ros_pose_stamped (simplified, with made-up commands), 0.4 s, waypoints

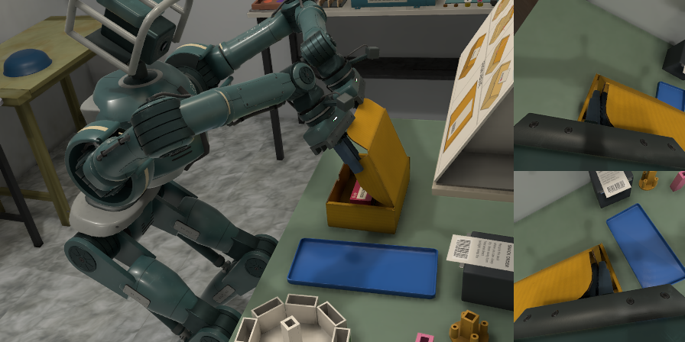R 537 -75 888, 54 -4 -84, -18 -98 -6, 2. L 540 92 891, 54 4 -84, 16 -98 6, 2. Base. Camera 783 -1037 1529, -37 76 -53, 93 35 -14
right_pose: {position: {x: 0.5374, y: -0.0754, z: 0.8882}, orientation: {x: -0.954, y: 0.094, z: -0.284, w: 0.006}}
right_gripper: {position: 0.0017}
left_pose: {position: {x: 0.5400, y: 0.0923, z: 0.8907}, orientation: {x: 0.956, y: 0.088, z: 0.281, w: 0.006}}
left_gripper: {position: 0.0017}
base: {forward: 0.0000, left: 0.0000, turn_left: 0.000}

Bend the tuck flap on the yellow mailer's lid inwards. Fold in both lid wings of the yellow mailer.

right_pose: {position: {x: 0.5161, y: -0.0763, z: 0.8685}, orientation: {x: -0.916, y: 0.077, z: -0.393, w: 0.013}}
right_gripper: {position: 0.0000}
left_pose: {position: {x: 0.5197, y: 0.0936, z: 0.8706}, orientation: {x: 0.918, y: 0.072, z: 0.389, w: 0.018}}
left_gripper: {position: 0.0001}
base: {forward: 0.0001, left: 0.0000, turn_left: 0.000}
